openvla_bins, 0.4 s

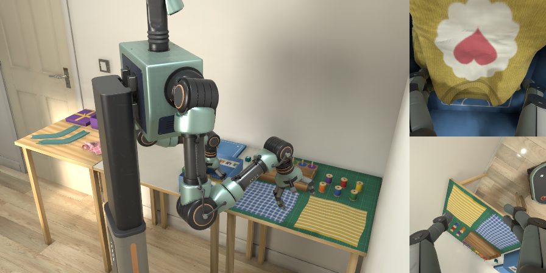R 319 213 1310, 38 73 56, -92 38 13, 92, tips 0 -55 146, 12 54 147, -12 54 147. L 29 220 1828, 1 90 44, -89 -20 42, 126, tips 0 88 138, 12 -87 139, -12 -87 139. Base. Camera 1819, 0 -90 -44

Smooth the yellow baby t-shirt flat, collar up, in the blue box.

128 128 128 128 128 128 186 128 128 128 128 128 128 128 128 128 126 125 128 128 128 128 251 128 120 133 128 134 131 128 135 132 128 128 128
